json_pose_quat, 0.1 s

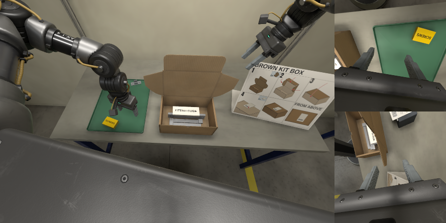R 668 -203 325, -8 41 -91, 98 19 0, 60. L 405 282 147, 3 2 -100, 13 99 2, 77. Base. Head 14 59. Camera 117 16 702, 51 12 -85, 24 -97 0
{"right": {"position": [0.668, -0.203, 0.325], "rotation": [0.167, -0.621, -0.754, -0.137], "gripper": 0.060}, "left": {"position": [0.405, 0.282, 0.147], "rotation": [0.012, 0.064, 0.998, 0.011], "gripper": 0.077}, "base": [0.000, 0.000, 0.000], "head": [0.237, 1.022]}

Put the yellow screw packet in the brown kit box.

{"right": {"rotation": [0.167, -0.621, -0.753, -0.137]}, "left": {"position": [0.399, 0.300, 0.147], "rotation": [0.010, -0.021, 1.000, 0.012]}, "head": [0.235, 1.022]}
